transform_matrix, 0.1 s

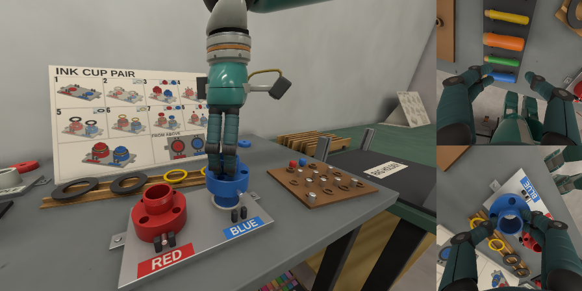R 398 -142 98, 1 -1 -100, -81 59 -2, 32, tips 0 -25 145, 12 25 146, -12 24 146. L 396 248 114, -1 2 -100, 29 -96 -2, 53, tips 0 36 146, 12 -35 146, -12 -35 146. Base. Head -23 20. Camera 193 -37 209, 86 -37 -34, -40 -92 0
right matrix: -0.592 -0.806 0.009 0.398 -0.806 0.592 -0.013 -0.142 0.005 -0.015 -1.000 0.098; gripper: 0.032; thumb: 0.000 -0.025 0.145; index: 0.012 0.025 0.146; middle: -0.012 0.024 0.146
left matrix: 0.956 0.293 -0.008 0.396 0.293 -0.956 0.022 0.248 -0.001 -0.023 -1.000 0.114; gripper: 0.053; thumb: 0.000 0.036 0.146; index: 0.012 -0.035 0.146; middle: -0.012 -0.035 0.146
base: 0.000 0.000 0.000
head: -0.408 0.350

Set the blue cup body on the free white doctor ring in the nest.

right matrix: -0.591 -0.807 0.006 0.396 -0.807 0.591 -0.010 -0.141 0.004 -0.011 -1.000 0.088; gripper: 0.017; thumb: 0.000 0.007 0.129; index: 0.012 -0.001 0.137; middle: -0.012 -0.001 0.137
left index: 0.012 -0.036 0.146
head: -0.406 0.350
